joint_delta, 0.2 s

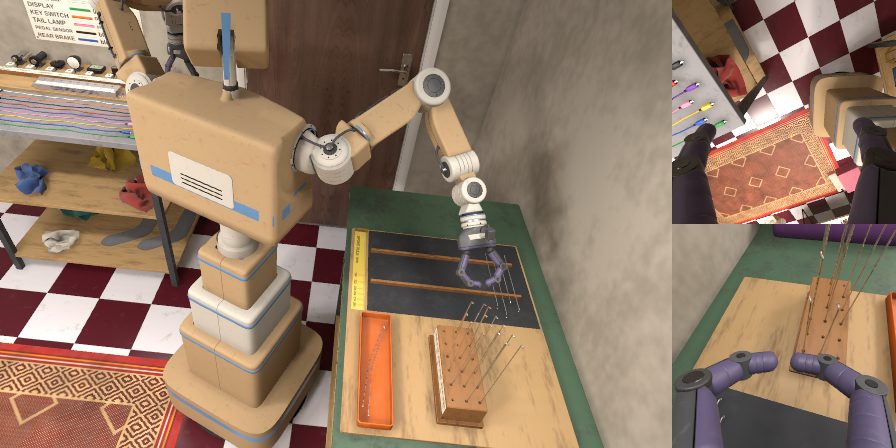R joints 120 20 119 116 -7 11 3, 40 -705 193, -58 -51 -64, -60 80 -9, 10, tips 0 -13 130, 0 13 131. L joints -24 133 19 101 -69 35 -146, 348 469 244, 0 0 -100, -1 -100 0, 126, tips 0 75 146, 0 -74 147. Torso joints 542. Base. Camera -798 -649 1030, 68 28 -68, 46 -88 9

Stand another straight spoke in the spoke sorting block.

R562577491420571521486499t500500500i500500500 L500500500500500499501500 B500500500
